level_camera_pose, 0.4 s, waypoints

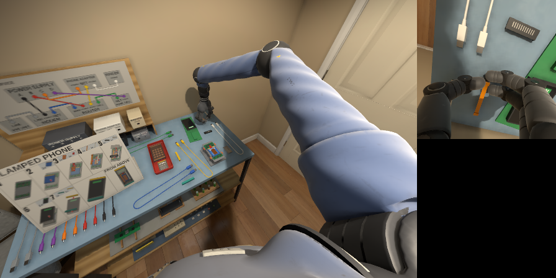R -29 670 860, 1 100 0, -73 1 -68, 2, tips 0 -14 159, 15 7 158, -15 13 161. Base. Head -15 45. Camera 693, 0 71 70, 100 0 0
R493668465501600500427501432002t500500500i500500500m500500500 B500500500 E500500

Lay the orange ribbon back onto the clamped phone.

R493664465501600500427501432000t500503498m500495498
